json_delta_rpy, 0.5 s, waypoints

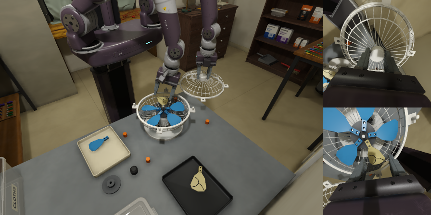R 343 -24 140, -17 -14 -97, -84 -50 22, 64. L 393 223 147, -1 -1 -100, 79 61 -1, 41. Base. Camera 783 -473 632, -52 52 -68, 71 70 -2

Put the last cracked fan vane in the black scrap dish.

{"right": {"position": {"x": -6.3, "y": -0.8, "z": -33.5}, "rotation": {"roll": 0.0, "pitch": 0.0, "yaw": 0.8}}, "left": {"position": {"x": -0.1, "y": 0.0, "z": 0.4}, "rotation": {"roll": 0.1, "pitch": 0.0, "yaw": 0.0}, "grip": 0.33}, "base": {"forward": 0.0, "left": 0.1, "turn_left": 0.0}}
